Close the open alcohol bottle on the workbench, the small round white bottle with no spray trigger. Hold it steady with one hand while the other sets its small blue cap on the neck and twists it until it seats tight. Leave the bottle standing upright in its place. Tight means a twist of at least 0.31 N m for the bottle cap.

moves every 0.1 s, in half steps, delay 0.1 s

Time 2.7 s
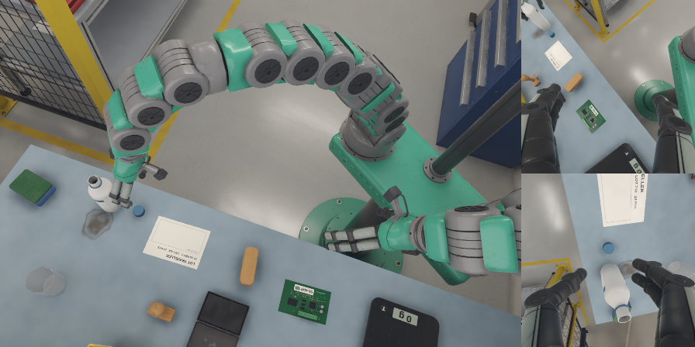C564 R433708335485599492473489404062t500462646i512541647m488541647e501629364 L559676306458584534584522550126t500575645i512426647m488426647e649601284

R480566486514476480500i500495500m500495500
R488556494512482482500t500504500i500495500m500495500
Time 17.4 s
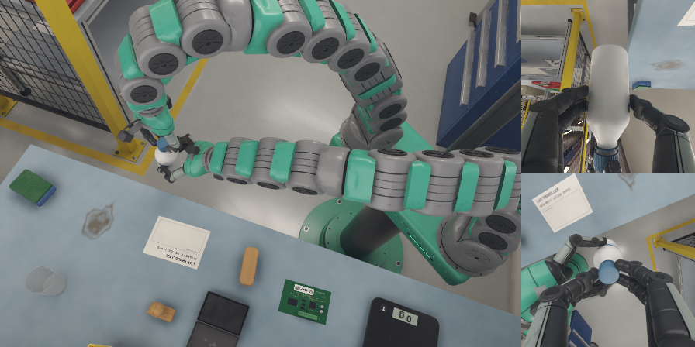C564 R453685357498600503426497567021t500480645i512517646m488518646e514611375 L454704357425558532461501408051t500535645i512467646m488468646e563643317

R500500500500532502500
hold
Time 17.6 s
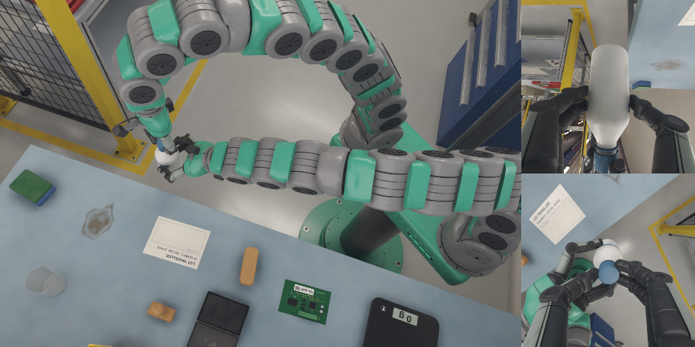C564 R453685357498600503441496580021t500480645i512517646m488518646e514612374 L454704357425558532461500408051t500535645i512467646m488468646e563643317

R500498500500502500500
hold
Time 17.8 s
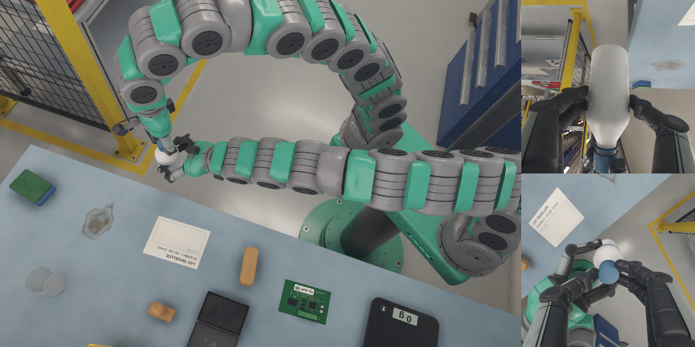C564 R453685357498600503441496581021t500480645i512517646m488518646e514612374 L454704357425558532461500408051t500535645i512467646m488468646e563643317

hold
R498500500500512500500t500513495i500491496m500490496 Lt500478495i500517496m500517496
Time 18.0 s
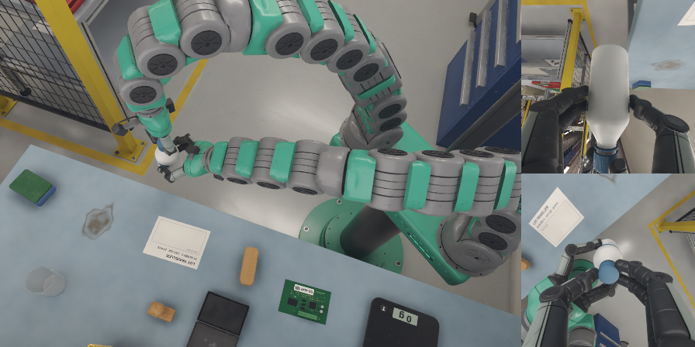C564 R453685357499600503441496581021t500480645i512517646m488518646e514612374 L454704357425558532461500408051t500535645i512467646m488468646e563643317

R498500500500526500500t500522490i500484493m500483493 Lt500469490i500524493m500524493
R500500500500536500500t500528485i500478490m500478490 Lt500468489i500525493m500525493
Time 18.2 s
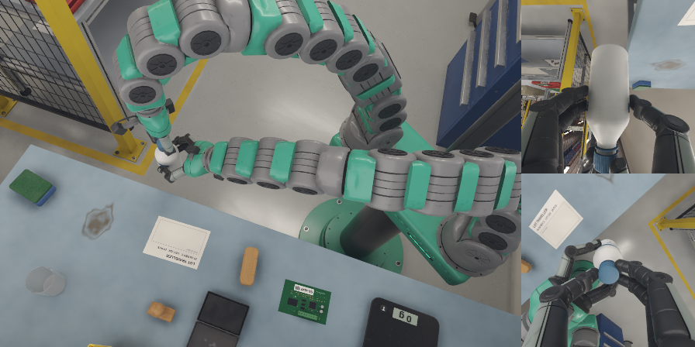C564 R453685357499600503447496585020t500480645i512517646m488518646e513612374 L454704357425558532461500408050t500535645i512467646m488468646e563643317

R500500500500544502500t500528486m500478490 Lt500468489
R500500500500548502500t500528486m500477490 Li500525493
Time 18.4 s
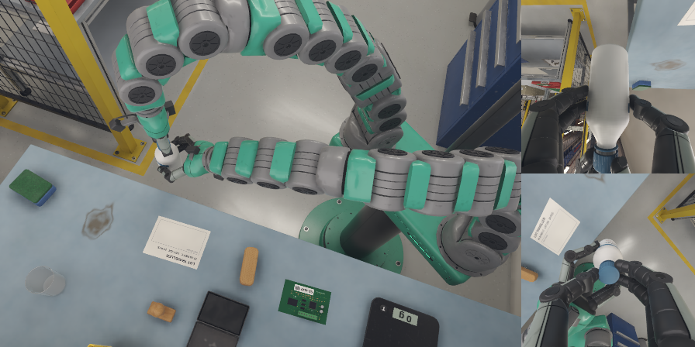C564 R453685357499600504460496592019t500481644i512517646m488518646e513612374 L454704357425558532461500408050t500535645i512468646m488468646e563643317

R500498500498548500500
R498498500498548500500
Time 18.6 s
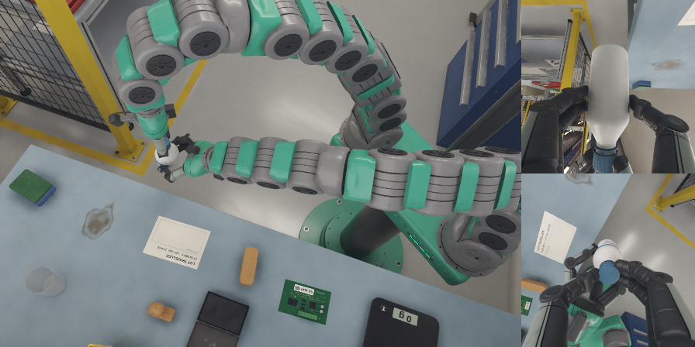C564 R453685357499600503482497598019t500481644i512517646m488518646e513612374 L454704357425558532461500408050t500534645i512468646m488468646e563643317

R498500500500548502500
R500500500500548502500
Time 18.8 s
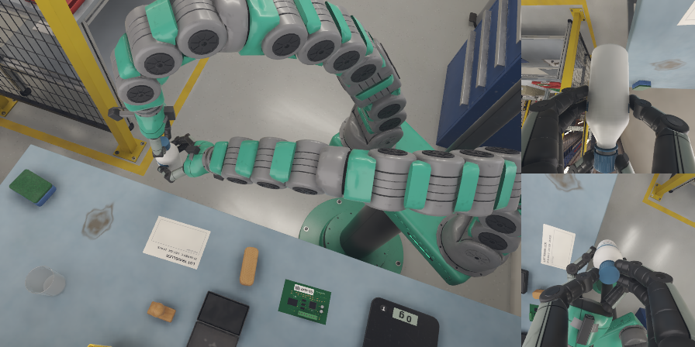C564 R453686357499600503500497600019t500481644i512517646m488518646e513612374 L454704357425558532461500408050t500535645i512468646m488468646e563643317

R500498500500548500500
R500498500500542500500
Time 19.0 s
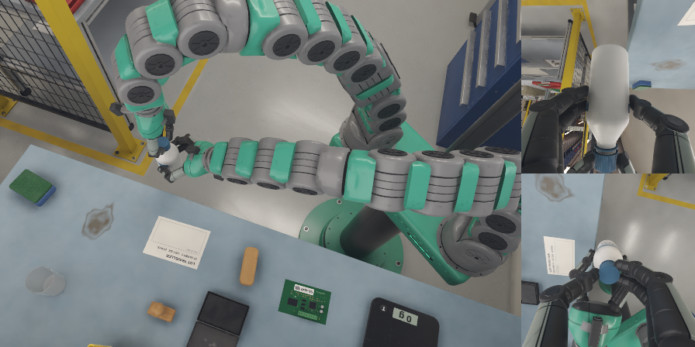C564 R453685357500600503514497599019t500481644i512517646m488518646e513612374 L454704357425558532461500408050t500535645i512468646m488468646e563643317

R500500500500532500500 L500500498
R500500500498518500500
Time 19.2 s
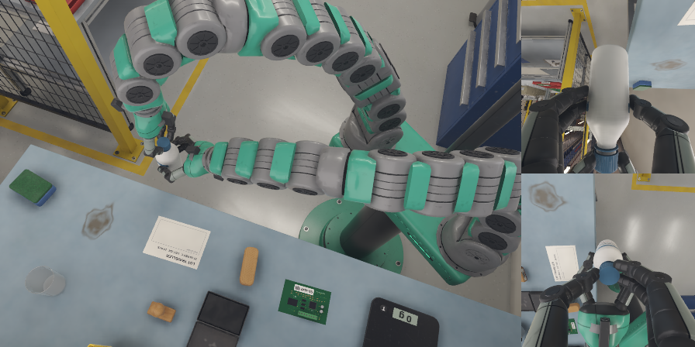C564 R453685357500600503527497596018t500481644i512515645m488518646e512613374 L454704357425558532461500408050t500535645i512468646m488468646e563643317

Ri500481492m500475489
hold
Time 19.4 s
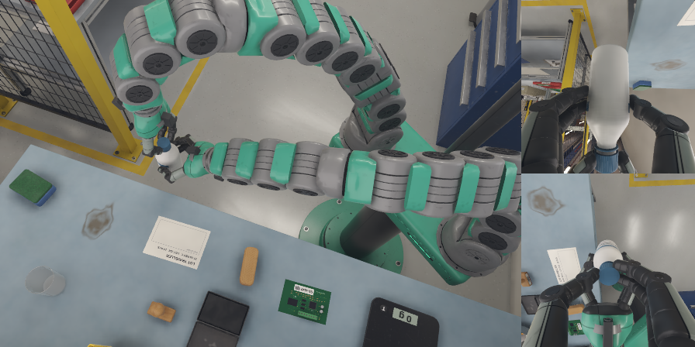C564 R453686357500600503532497595018t500481644i512514645m488518646e512613374 L454704357425558532460500408050t500535645i512468646m488468646e564643316

hold
Rt500515495i500491497m500487496
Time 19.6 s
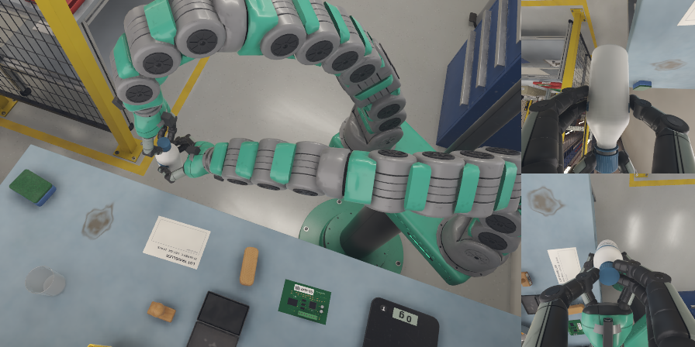C564 R453686357500600503531497595018t500481644i512514645m488518646e512613375 L454704357425558532460500408050t500535645i512468646m488468646e564643316

Rt500501500i500499500m500499500
Rt500499500i500501500m500501500
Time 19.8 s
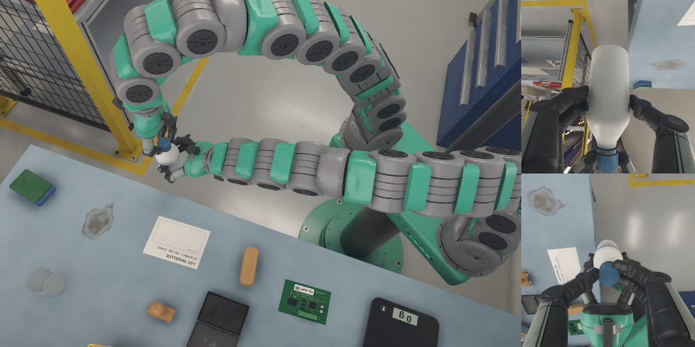C564 R453686357500600503531497595020t500480645i512515646m488519647e512613375 L454704357425558532461500408050t500535645i512468646m488468646e564643316

Rt500499500i500502500m500501500
Rt500498499i500503499m500501499
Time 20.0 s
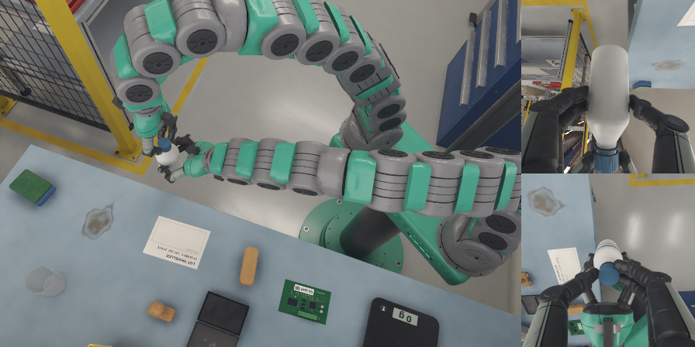C564 R453685357500600503532497595022t500479645i512516646m488521647e512613375 L454704357425558532461500408050t500535645i512468646m488468646e564643317

Ri500503500m500501500 L500500500500498500500
Rt500492500i500511500m500507499
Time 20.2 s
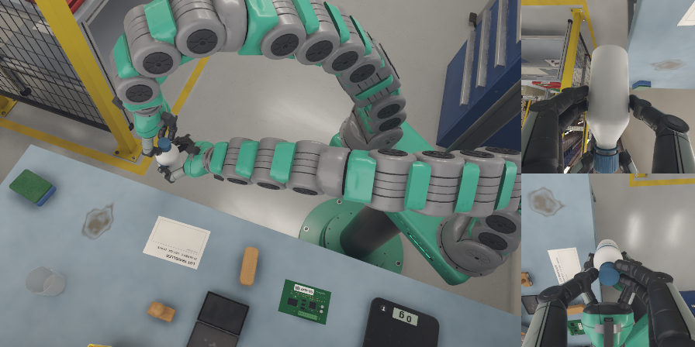C564 R453685357500600503532497595024t500478645i512517645m488522647e512613375 L454704357425558532461500408050t500535645i512468646m488468646e563643317

Ri500511501m500508500 L500500500
Rt500495501m500506500
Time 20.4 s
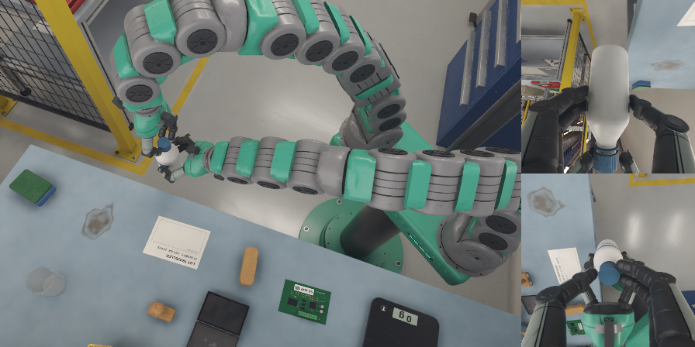C564 R453685357500600503532497595031t500475644i512522646m488524646e512613375 L454704357425558531462500408050t500535645i512468646m488468646e563642317

Rt500498501
Rm500500501
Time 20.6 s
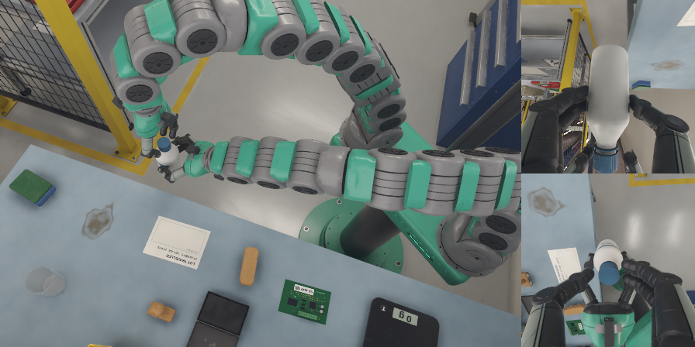C564 R453685357500600503532497595040t500471645i512528646m488528646e512613375 L454704357425558531462500408050t500535645i512468646m488468646e563642317

Rm500499500
Rm500499500
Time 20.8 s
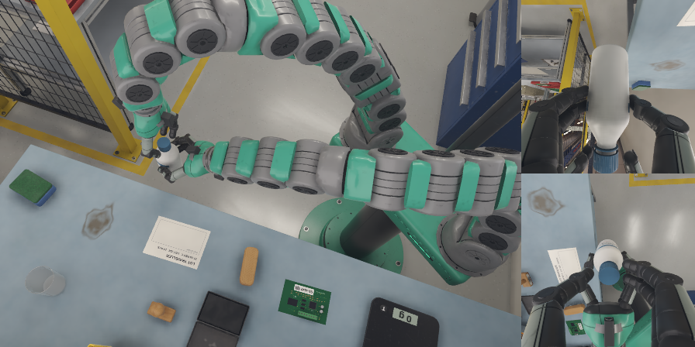C564 R453685357500600503532497595040t500471646i512528646m488528647e512613375 L454704357425558531462500408050t500535645i512468646m488468646e563642317

hold
hold
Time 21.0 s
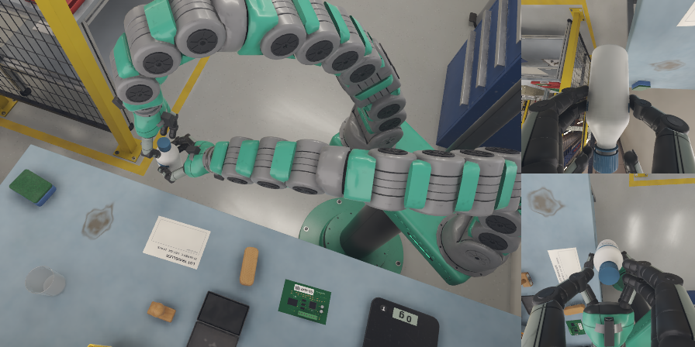C564 R453685357500600503532497595040t500471646i512528646m488528647e512613375 L454704357425558531462500408050t500535645i512468646m488468646e563642317

Rt500502500i500499500m500499500
Rt500506499i500496500m500496499
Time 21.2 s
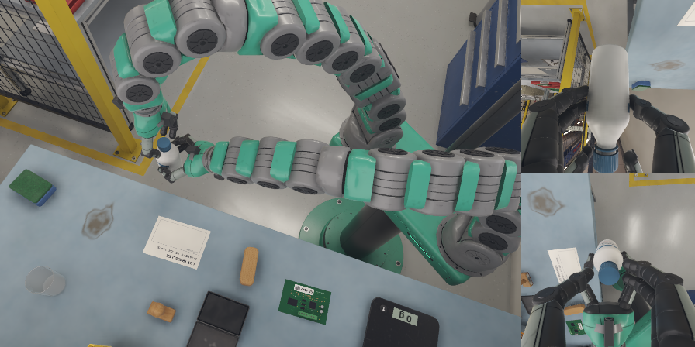C564 R453685357500600503532497595039t500471646i512528646m488528647e512613375 L454704357425558531462500408050t500535645i512468646m488468646e563642317

R500500500500496500500t500502500i500499500m500498500
R502500500500490500500t500499500m500499500
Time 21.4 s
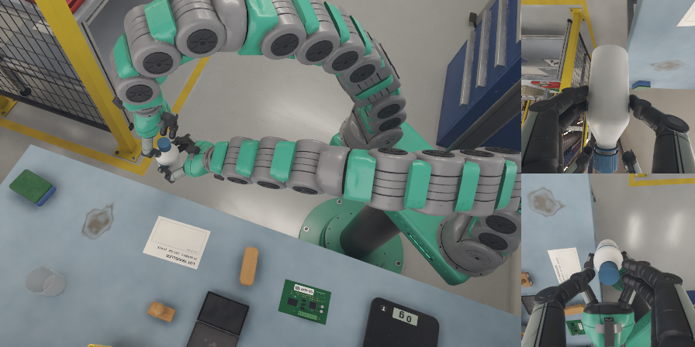C564 R453685357500600503532497595035t500474645i512526646m488526646e512613375 L454704357425558531462500408050t500535645i512468646m488468646e563642317

R502500500500476500500t500498500
R502500500500460500500
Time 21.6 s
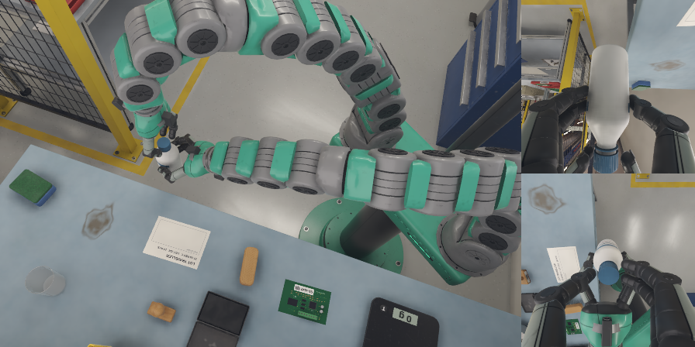C564 R453686357500600503527497596036t500473645i512526646m488526646e512612375 L454704357425558531462500408050t500535645i512468646m488468646e563642317

R504502498498450500500
R504502498498446502500
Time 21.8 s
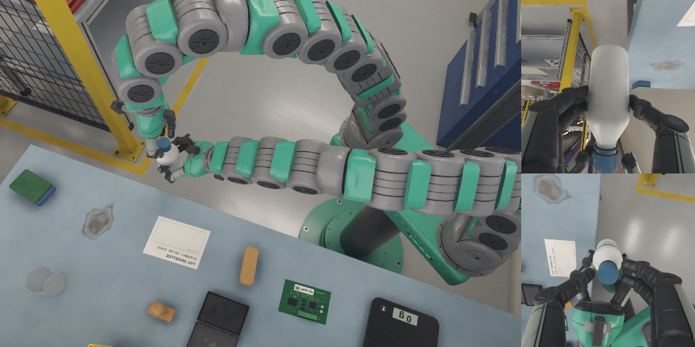C564 R453686357500600502510498599037t500473645i512527646m488526646e513612375 L454704357425558531462500408050t500535645i512468646m488468646e563642317

R502502500498454502500
R502502500500468500500
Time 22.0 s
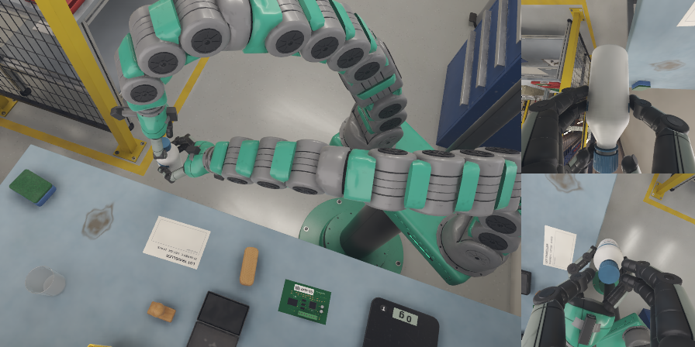C564 R453686357498600501489498599037t500473645i512527646m488526646e514611375 L454704357425558531462500408050t500535645i512468646m488468646e563642317

R502502500500482500500t500504500i500496500m500495500
hold
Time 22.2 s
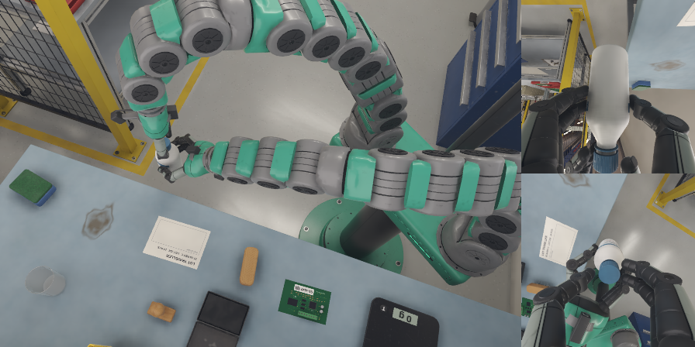C564 R454686357498600501478498598036t500473645i512526646m488525647e514611375 L454704357425558531462500408050t500535645i512468646m488468646e563642317

Rt500504500i500496500m500495500
Rt500504500i500496500m500495500
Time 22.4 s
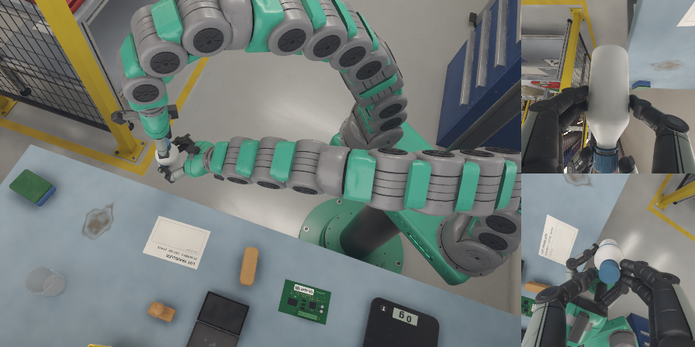C564 R454686357498600501478499598030t500476645i512524646m488522647e515611376 L454704357425558531462500408050t500535645i512468646m488468646e563642317

Rt500504500i500496500m500495500
Rt500504500i500496500m500495500
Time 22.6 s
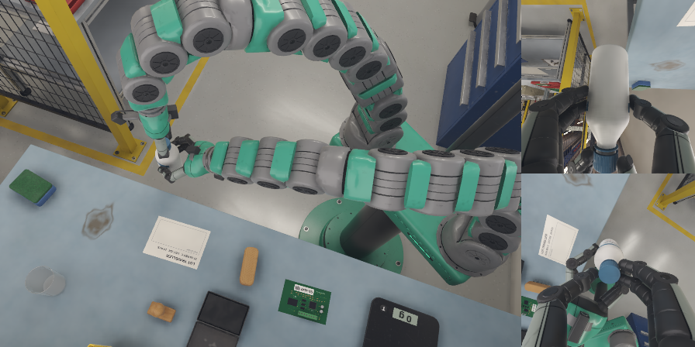C564 R454686357498600501478499598025t500478645i512521646m488519647e515611376 L454704357425558531462500408050t500535645i512468646m488468646e563642317

Rt500502500i500496500m500498500
Rt500502499i500499499m500498499
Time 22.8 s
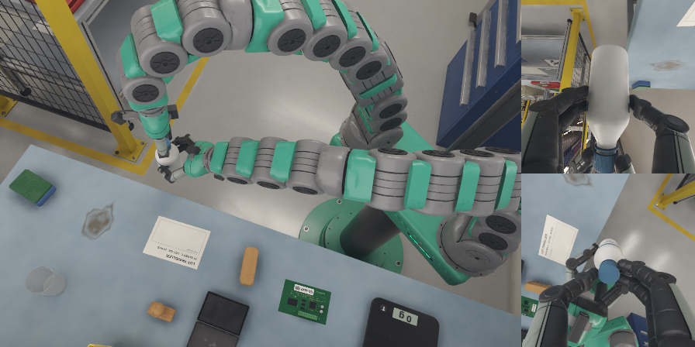C564 R454686357498600501478499598024t500479646i512520647m488518647e515611376 L454704357425558531462500408050t500535645i512468646m488468646e563642317

Rt500507498i500495499m500495498
Rt500512495i500492497m500491496
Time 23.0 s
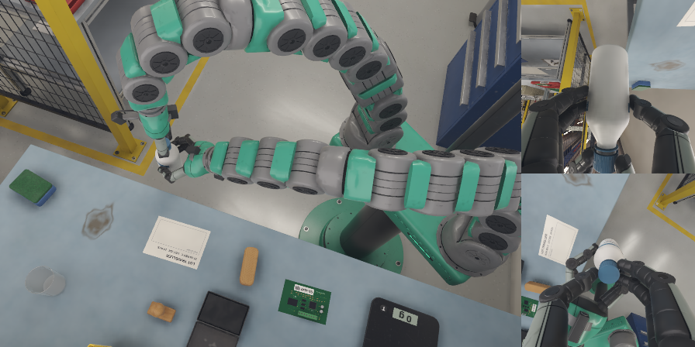C564 R454686357498600501478499598023t500479645i512520646m488518647e515611376 L454704357425558531462500408050t500535645i512468646m488468646e563642317

Rt500513495i500491497m500490496
Ri500490497m500490497
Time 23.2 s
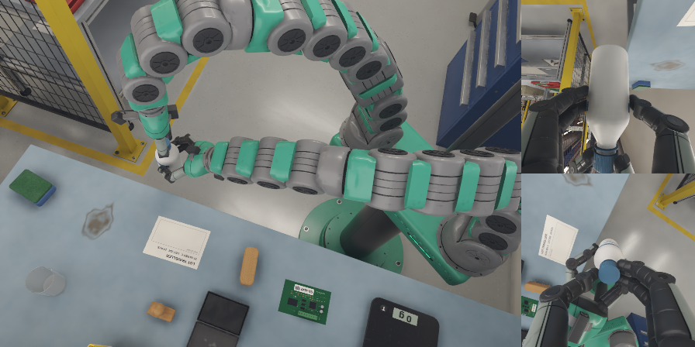C564 R454686357498600501478499598021t500480645i512520646m488518646e515611376 L454704357425558531462500408050t500535645i512468646m488468646e563642317

hold
hold
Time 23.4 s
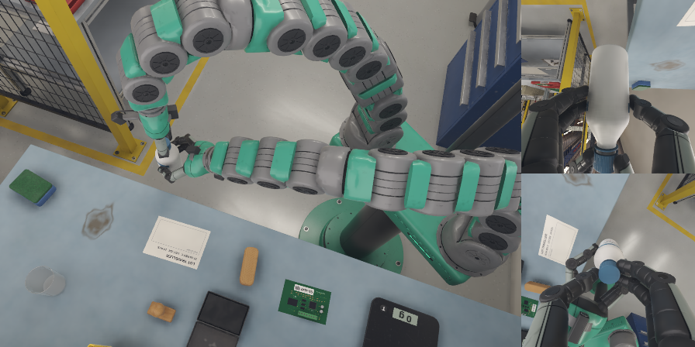C564 R454686357498600501478499598021t500481645i512520646m488517646e515611376 L454704357425558531462500408050t500535645i512468646m488468646e563642317

hold
hold
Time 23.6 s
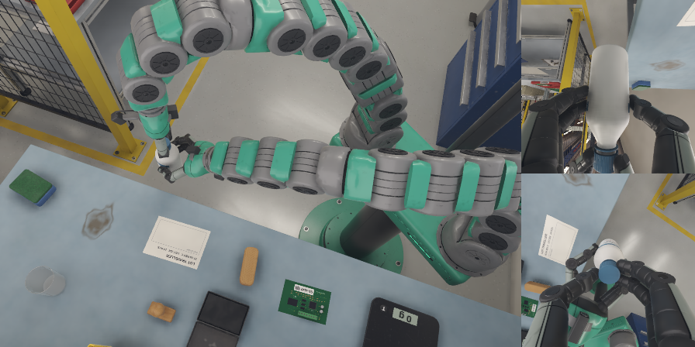C564 R454686357498600501478499598021t500481645i512519646m488517646e515611376 L454704357425558531462500408050t500535645i512468646m488468646e563642317

hold
hold
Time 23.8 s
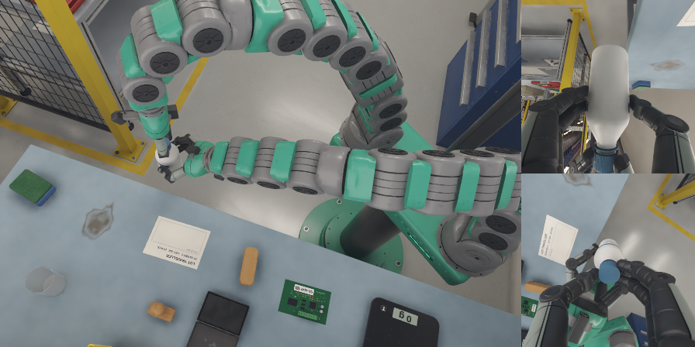C564 R454686357498600501478498598021t500481645i512519646m488517646e515611376 L454704357425558531462500408050t500535645i512468646m488468646e563642317

R500500500500520500500t500519492i500485495m500485494
R500500500500542500500t500528486i500478491m500478490
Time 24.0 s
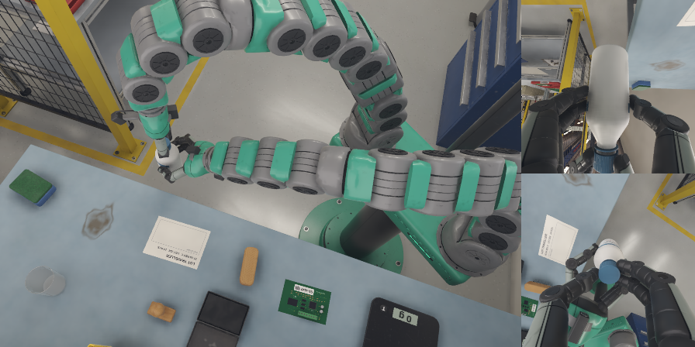C564 R454686357498600501484498599021t500481645i512519646m488517646e514611375 L454704357425558531462500408050t500535645i512468646m488468646e563642317

R500500500498550500500m500477490
R500500498498548500500t500528486
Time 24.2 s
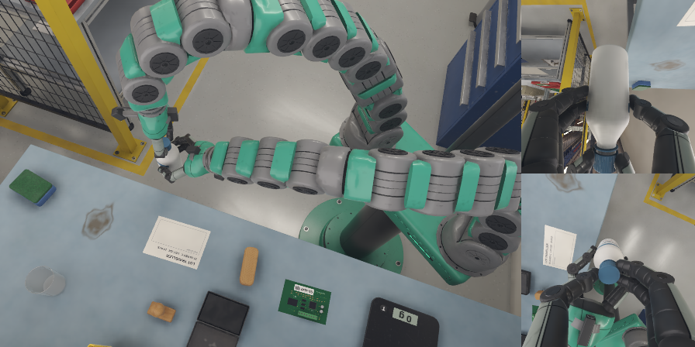C564 R454686357498600501498499600019t500481645i512518646m488517646e514611375 L454704357425558531462500408050t500535645i512468646m488468646e563642317

R500500498500530500500i500479491m500477490
hold
